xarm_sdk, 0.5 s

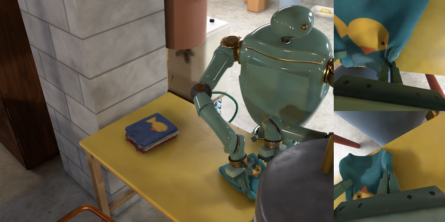R 568 60 34, -1 31 -95, 91 -40 -14, 5. L 440 117 33, 25 18 -95, -87 48 -14, 7. Base. Camera 1527 370 1098, -67 -47 -58, -55 83 -3
right.set_servo_cartesian([568.1, 60.0, 34.3, -171.7, -16.1, 63.9])
right.set_gripper_position(39)
left.set_servo_cartesian([440.5, 117.4, 33.2, -171.8, 16.1, -116.4])
left.set_gripper_position(54)
base.move(0.0, 0.0, 0.0)

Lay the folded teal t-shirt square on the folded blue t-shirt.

right.set_servo_cartesian([562.2, 48.9, 71.0, -171.6, -19.5, 63.7])
right.set_gripper_position(38)
left.set_servo_cartesian([435.5, 105.4, 70.0, -171.8, 19.4, -116.7])
left.set_gripper_position(50)
